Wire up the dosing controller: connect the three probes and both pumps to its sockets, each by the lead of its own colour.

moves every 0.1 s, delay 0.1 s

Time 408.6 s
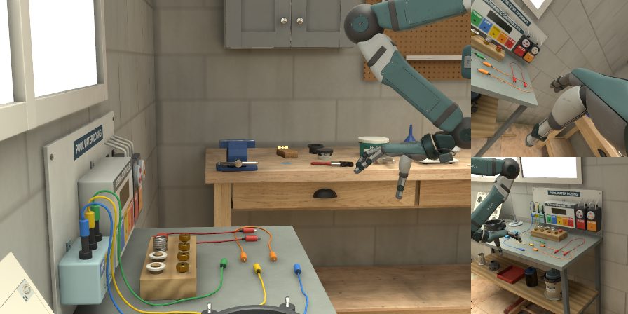C510 R589576599456588517421453540096t515488623i521606624m504606625e579480609

hold
Rm500498500
Ri498500500m500481499
Ri496500500m500456485
Ri495500500m501445462
Rm502459456
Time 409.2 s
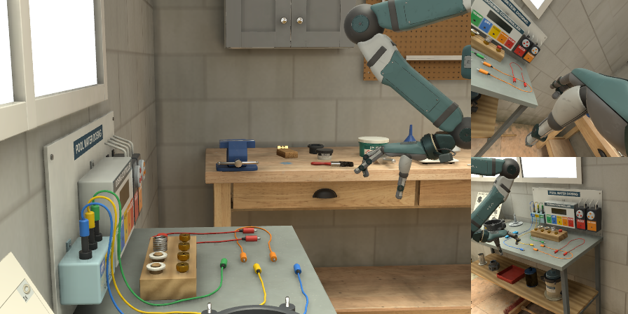C510 R589576599456588517421453540086t515488623i518605624m504572617e579480609

Ri498500500m502482469
Rm501496487
Rm500499494
Rt500501500i499499500m500500495
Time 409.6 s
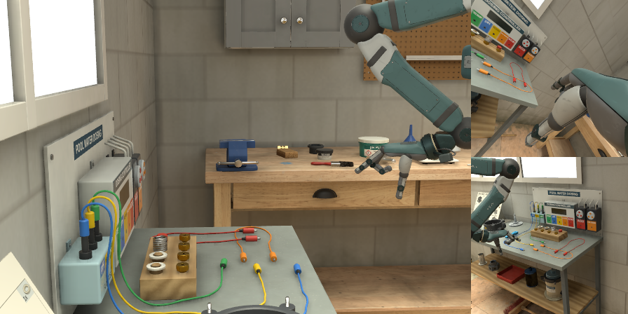C510 R589576599456588517421453540072t515488623i516605624m506544579e579480609

R498499504498501496500t500511501i499489501
R494499510495503490500t500514501
R490498518491505484500t500514499i500486496
R488498525487508479500t500511493i500487489
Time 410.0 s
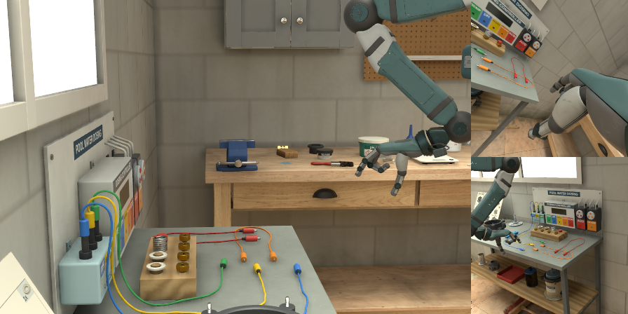C510 R588576602465593513418463544055t515499624i515594625m506544574e579474610

R489498531485511478500t500513485i501486483
R492499536484513479500t500510485i501489487
R496502542484517482500t501511489i502490493
R501505548484521487500t501512495i501490499
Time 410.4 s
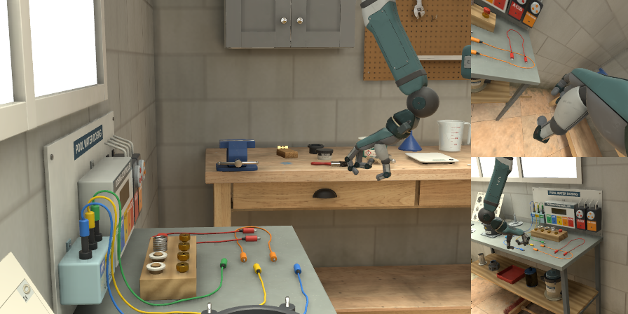C510 R584576615494600496422498562031t516515610i516576608m506544574e586444617

R509509551487525493500i501495500
R518513550491527499500t500503499i500495500
R525516546496527505500
R529517542499527508500t500499500i500498500
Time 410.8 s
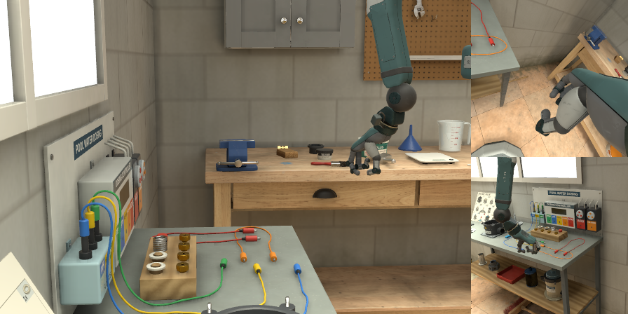C510 R588581634496598480449515585017t516524606i517568608m506544574e598437629

R530518540501528510500t501502500
R530518539502528511500t501503500
R531520540503527512500t500501499i500497499
R531521541503527512500t500505498i501493497m500500497
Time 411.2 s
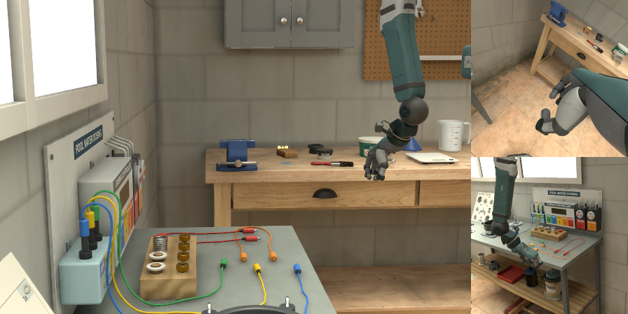C510 R599588651474596486484510598015t517526606i517567608m506544574e609447643

R530522542503526512500t500501500i500501500m500500501
R530523542504525513500i499502501m500500501
R528523538506522512500
R525521533506518510500i500501500
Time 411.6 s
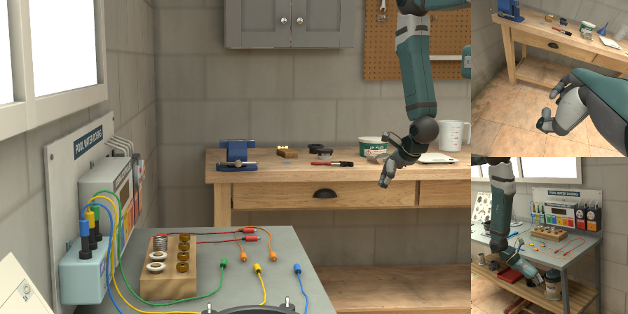C510 R609597669455589503520506598013t517527606i517566608m506544574e623461652

R520517526507512507500
R515513519507508505500
R510508511
R505503504502502501500
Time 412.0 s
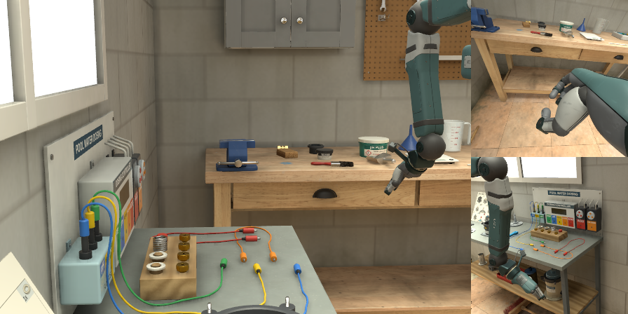C510 R616603679448583518535501594014t517527606i517567607m506544574e631473655

hold
hold
hold
B500500504
B500500515
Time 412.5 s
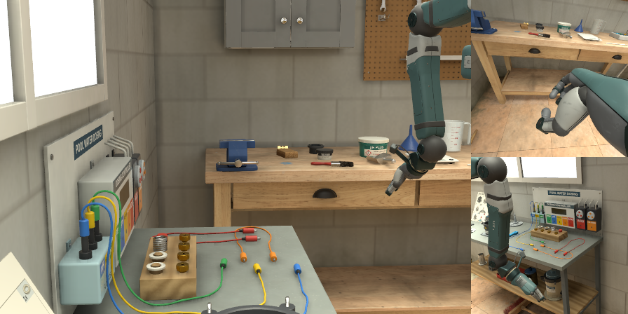C510 R617603680448583520536500593014t517527606i517567607m506544574e633475656

B500500530
R499500499 B500500545
B500500558
B500500567
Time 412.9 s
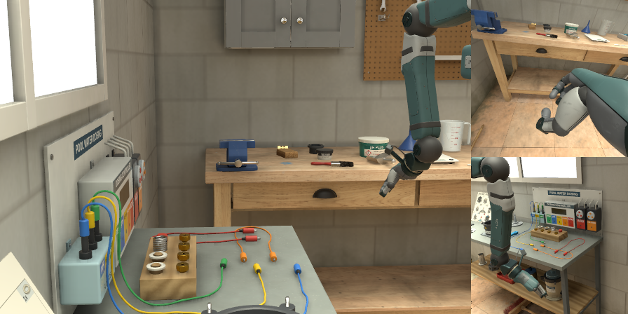C510 R609603676446583516528500596014t517527606i517567607m506544574e626475652

R499500500 B500500573
B500500576
B500500575
B500500572
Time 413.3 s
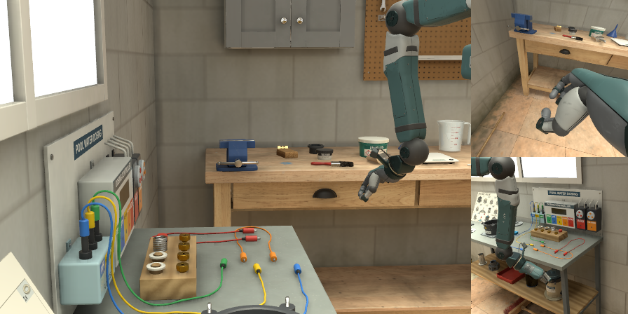C510 R589604661444583504508500600014t517527606i517567607m506544574e612475642

B500500564
B500500554
R500500500 B500500542
B500500527
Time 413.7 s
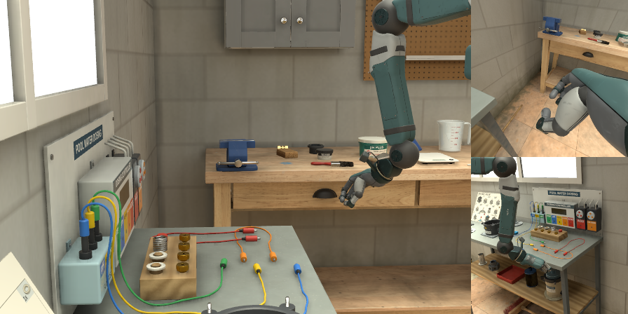C510 R575604644445583494489500599014t517527606i517567607m506544574e600475629

R501500500 B500500512
R501500501 B505500501
B515500496
B527500493
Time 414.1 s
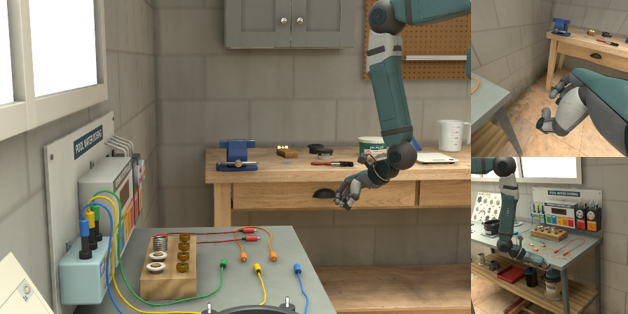C510 R572604639445583491484500599014t517527606i517567607m506544574e597475626

B539500490
B549499488
B557499486
B562499486
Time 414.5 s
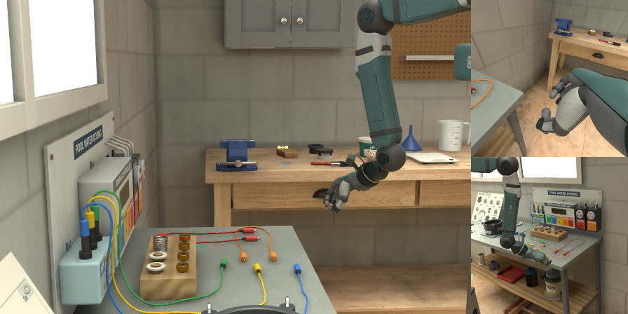C510 R563604633445583492486500599014t517527606i517567607m506544574e587475618

B566499486
B569499484
B569499484
B566499485
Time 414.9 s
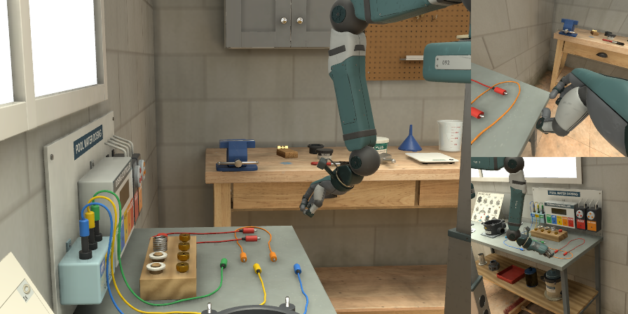C510 R542604621444583495491500600014t517527606i517567607m506544574e567475606

B561499486
B554499488
B546500490
B536500493
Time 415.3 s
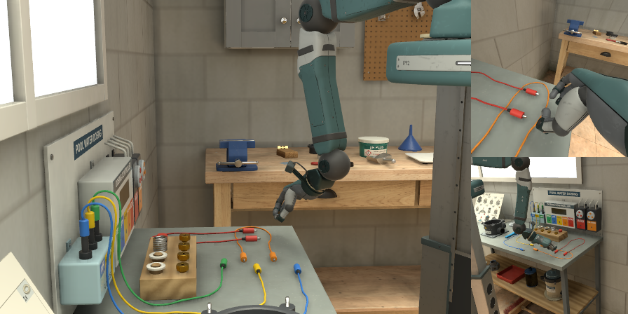C510 R523604611444583497495500600014t517527606i517567607m506544574e548475595

B525500494
B513500495
hold
hold
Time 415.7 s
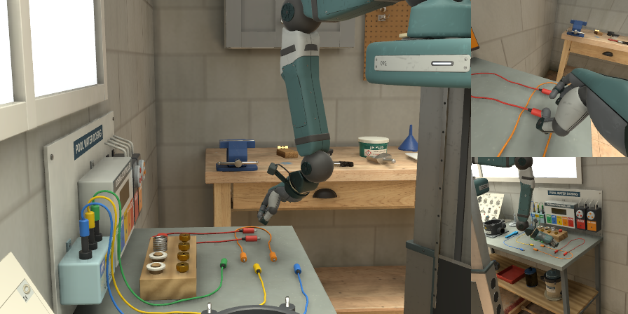C510 R514604606445583498497500600014t517527606i517567607m506544574e539475590

hold
hold
R499502500
R499509500
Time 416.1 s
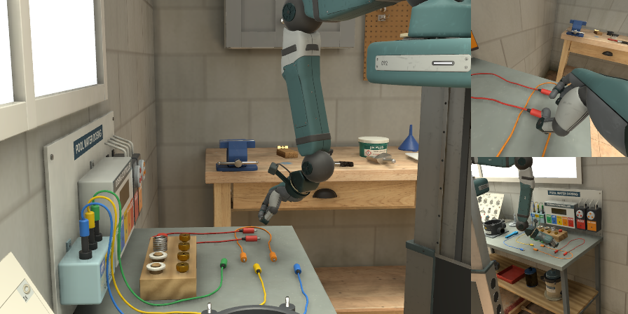C510 R515604606444583498497500600014t517527606i517567607m506544574e539475590

R497518500500500501500
R491526500500499501500
R487529500500498501500
R486524499500498501500
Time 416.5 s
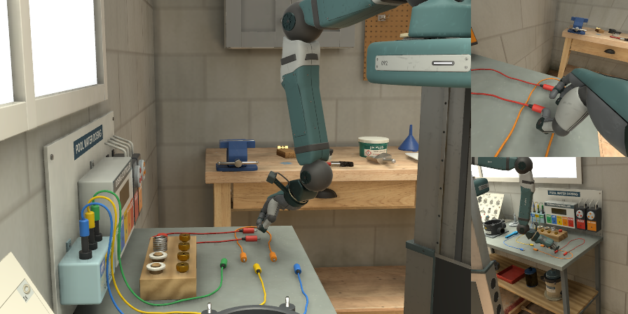C510 R513610606444583498496500600014t517527606i517567607m506544574e539481589

R488516499500498501500
R491508500501498500500
R494505500
R497503500500499500500
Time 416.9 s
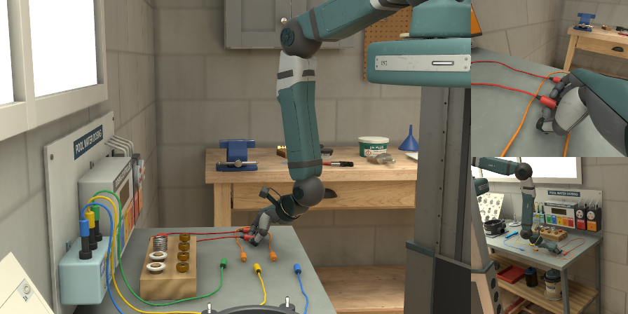C510 R508618606443582496493500600014t517527606i517567607m506544574e538489585

hold
Rt500504501i500496501
hold
Ri500496501
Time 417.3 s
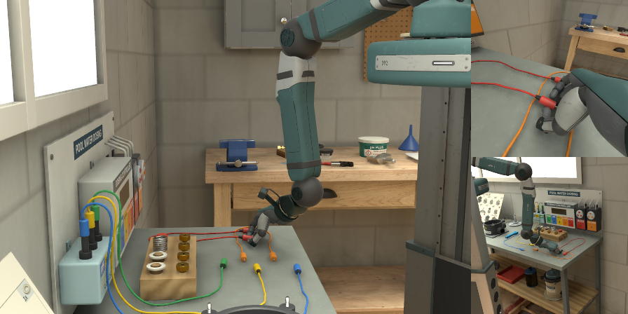C510 R507618606443582496493500600012t518528606i518566607m506544574e537489585

Rt499503500i500495500
hold
Rt499498500i500495500
Rt499497500i500495500
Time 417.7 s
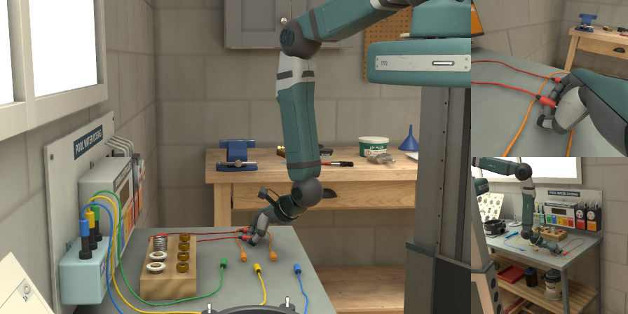C510 R507618606443582496493499600006t518532606i518561607m506544574e537489585

Rt499498500i500501500
Rt500505499i501498499m500500499
Rt500510496i501494496m500500497
R500502499t501512495i502490495
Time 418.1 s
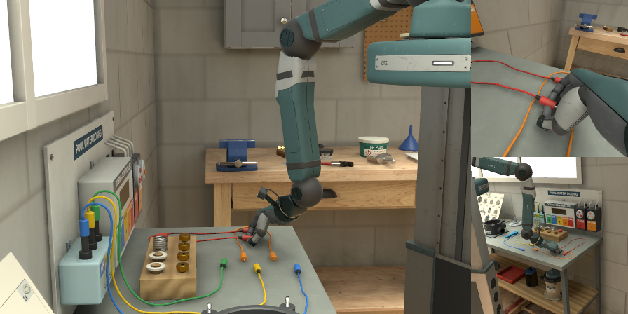C510 R507618606443582496493500600006t518531606i519559607m506544574e537489585

Rm500500497
R500501500500498498500t501511495i502489495m500500497
R499501500501495494500m500500497
R499501500501492490500m500500497
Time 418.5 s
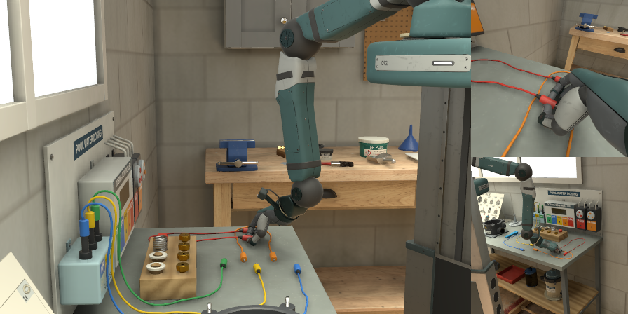C510 R507618606444583496492500600002t519534605i520558606m506544570e537489585

R499501500501489487500t500510496m500500497
R499501500502488486500
R499501500503487486500m500500497
R499501500503486487500
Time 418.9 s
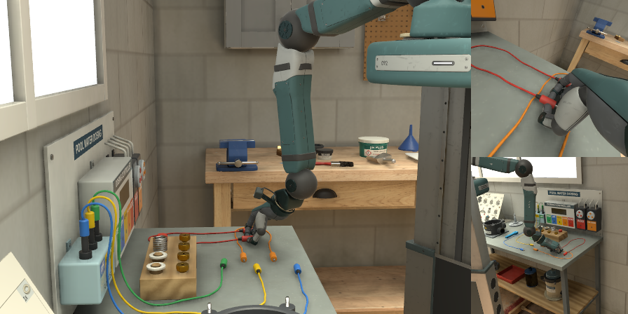C510 R508618606459591491478499598002t519534605i519558607m506544566e536484586

R499501499504486488500
R499501499504485488500t500510495m500501498
R499501499505485489500
R500501499505485489500
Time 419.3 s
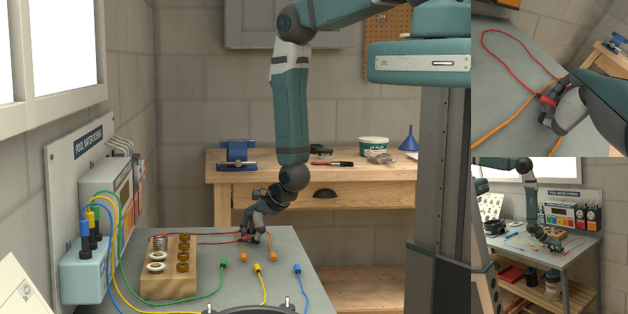C510 R508619606478597490459500591002t519534605i519558607m506544564e535480586

R500501499506485490500
R500501499506484490500
R500501499507484491500
R500501499507484491500
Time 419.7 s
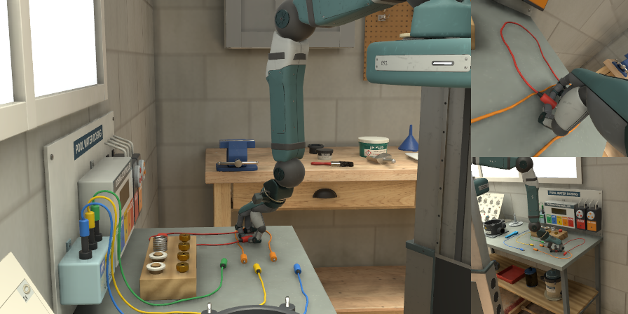C510 R508619607493600496440499580002t519534605i519558607m506545563e534478585

R500501499507484491500
R501501499508484492500
R501501499509484493500
R501502499509484493500
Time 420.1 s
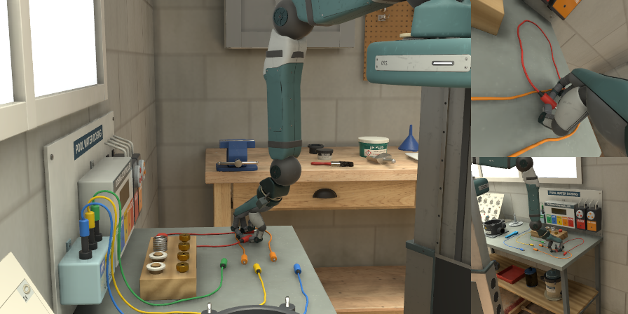C510 R508618607505600506424499565002t519534605i519558607m506545563e533478584

R501502499509485493500t500511495i501488494
R501502498510485493500
R501502498511485494500
R501502498511485494500
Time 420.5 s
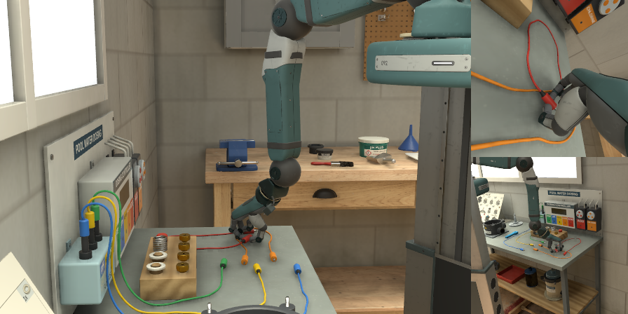C510 R508618607511597521412499547002t518534605i518558606m506545563e532478583

R502502499512485495500
R502502499512486495500
R502502499513486496500
R501502499513488496500
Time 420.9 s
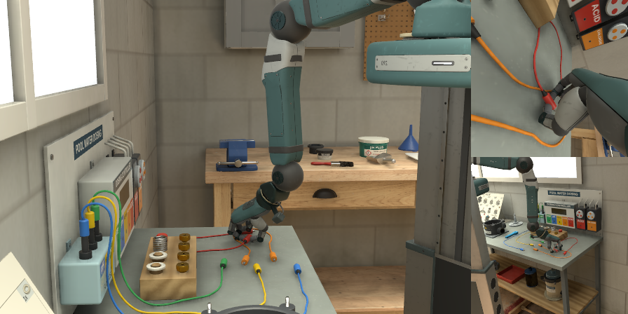C510 R508618608511591539404499528002t518534605i518558607m506545563e531480582

R501502499512489497500
R501502499508493498500
R502502499504496499500
Rt501510495i502489495m500500501
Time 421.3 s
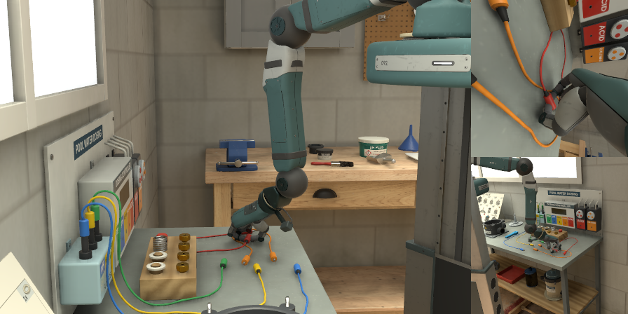C510 R508617608507584554401499513002t518535605i518558607m506545563e531483581

Rt501504498i501496498m500499505
Rt500498501i500503500m500498508
Rt499496502i499505501m500500506
Rt499495502i499505501m500500503
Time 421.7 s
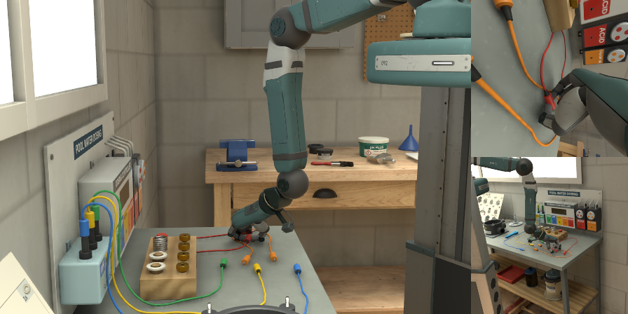C510 R508617608507583555401500512002t518534605i518559607m506544567e531483581

Ri499505502m500500502
Rt501504499i500497499m500500503
Rt502510496i502492497m500500501
R500502501t502514494i502488495m500500497
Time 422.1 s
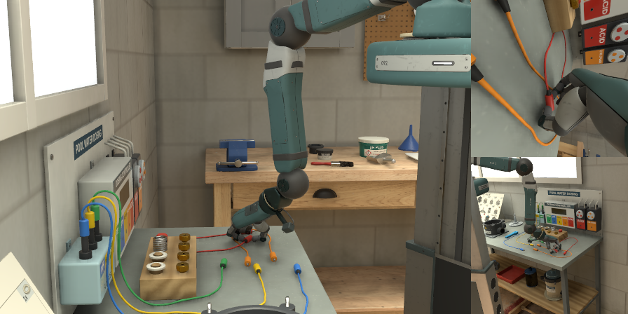C510 R508617608507583556401500512007t517531606i518562607m506543571e531483581

hold
Rm500500497
Rm500500497
Ri502490496m500500497
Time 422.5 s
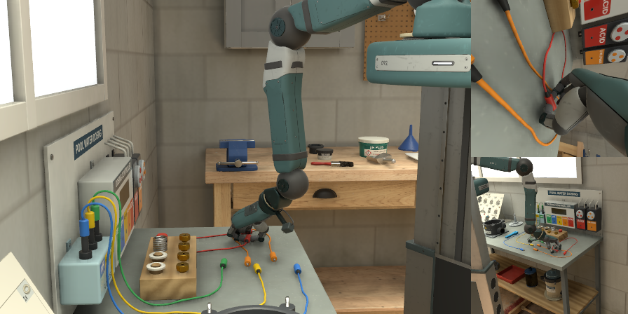C510 R508617608507583556401500512002t517535605i518560606m506543568e531484581

Rt502511495m500500497
hold
R501499500m500501498
R501494500
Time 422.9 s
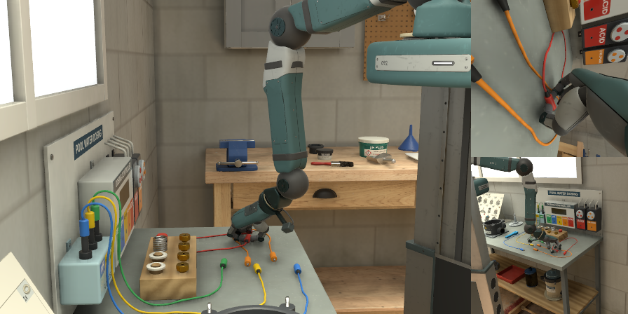C510 R508617608507583556401500512001t517535605i519560606m506544565e531483581

R499484500501498498500
R497473499502495496500t501508496i501492497m500501498
R490468496504489492500t501504498i500495499
R481469492506482488500
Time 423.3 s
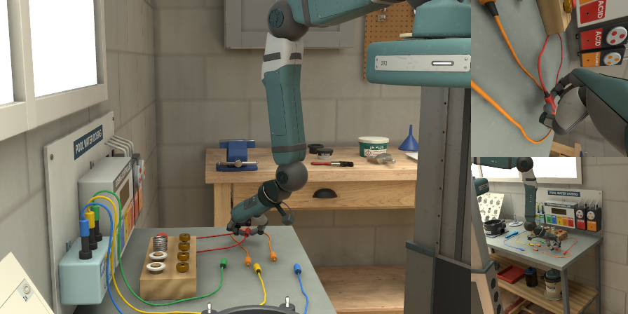C510 R508613608507582556401501510002t517535606i519560607m506545564e530477581

R474474489508478486500t501506498i501495498
R470480488509476485500t501505498
R470486488509476485500
R471489488508476486500
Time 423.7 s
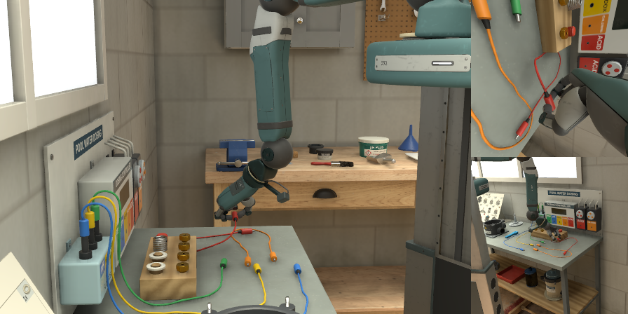C510 R498600604504574567404522481003t518535606i519560608m506545562e524464576

R471490487509476486500t500507497i500494497m500500501
R471492487509475486500t501508496i501493496
R471492488509475487500t501509495i501492495
R472493488509475487500t502511494i502491495
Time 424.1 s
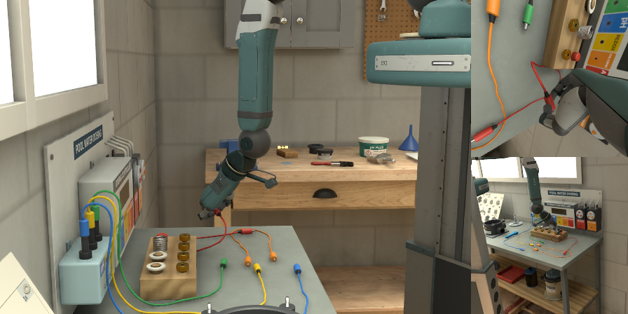C510 R485595599492565576423544454003t517535606i518560607m506545563e520459568

R472493488509475488500t502512494i502490495
R471494488508475488500i502489495
R469494488508474488500
R468495488508474488500
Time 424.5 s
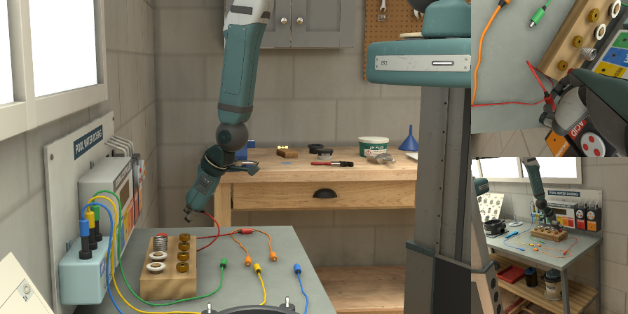C510 R474593595477558578449561440002t518535606i519559607m506545563e516457562

R466496487508474489500
R464498486508474490500
R463501487507476491500
R464504488505480493500
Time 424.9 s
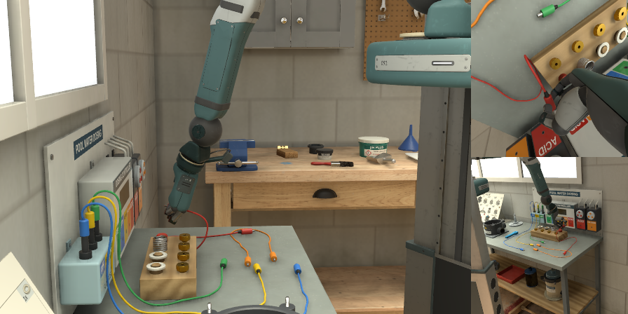C510 R458591589455554571489575435002t518535606i518559607m506545563e513458556

R470507490503486495500
R478507493502492498500
R487505495
Rt501508496i502493496m500500499
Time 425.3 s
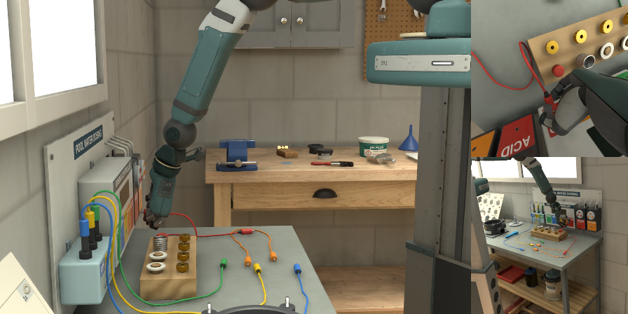C510 R445593585445554563509579439002t518535606i518559607m506545563e511465552

R499500499t500505498i501496498
hold
R500500500500500500500
hold
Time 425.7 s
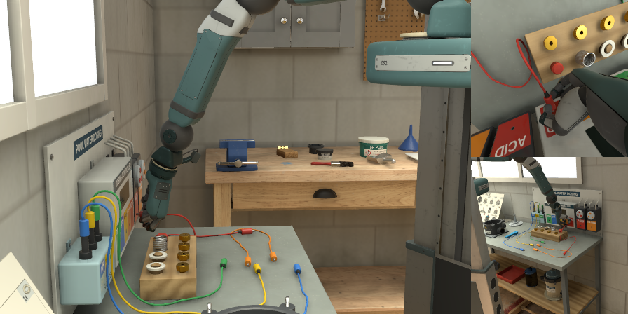C510 R444593585444554563509579440003t517535606i519560607m506545562e511466552

R500501500499502500500
R499504500498504501500
R498505500498505502500
R497505500
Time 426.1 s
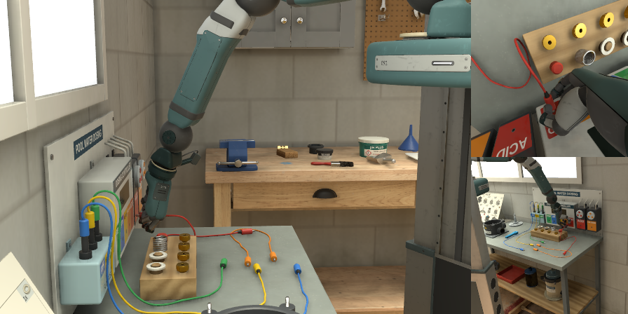C510 R443595585446555564506578438003t517535606i519560607m506545562e511467552

R496503500
R497503500
R497502500
R496501500
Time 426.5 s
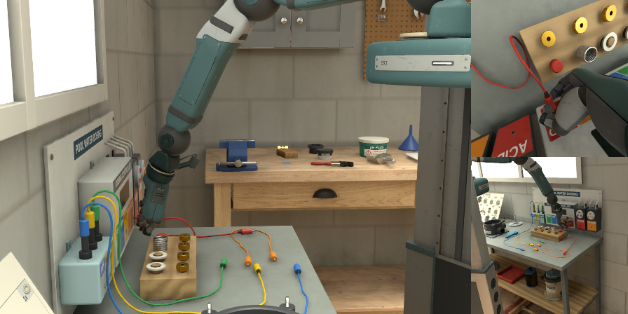C510 R442596585447555565504578438003t517535606i519560607m506545562e511470551

R495500500500499499500
R495499500
R495498500500499499500t501506497m500500501
Rt501507496i501493497
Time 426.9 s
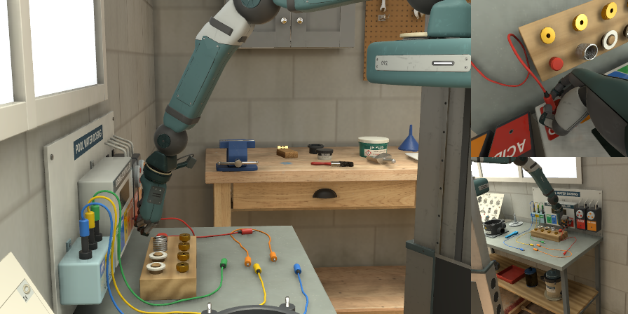C510 R441596585447555564505578437003t517535606i519560607m506545562e511471551

R497499500t501508496i501492496
Rt501509496i501491496
Rt501511495i502490495
Rt501512494i502489494
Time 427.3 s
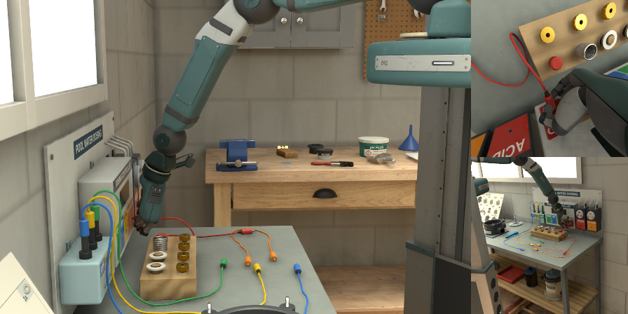C510 R440596585447556564506578437003t518535606i518560607m506545563e511471551

R497499500t502519489i503482489
R494500500501498501500t503526481i505476482
R492499500502497501500t504527481i506475482
R492499500501497499500
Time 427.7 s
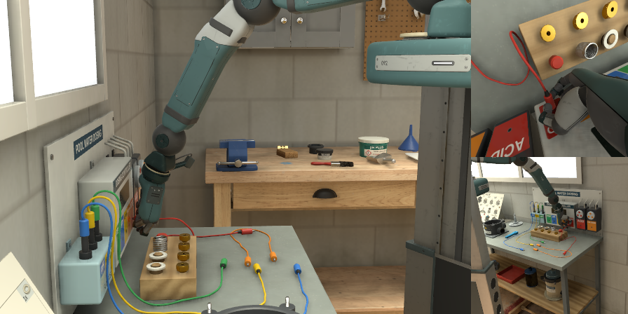C510 R440596585446555564507578438001t519536605i519559607m506545563e511472551

R491497500500497498500
R491497500500497498500t502526481i506475481
R489497501501497498500
R488496502500497498500
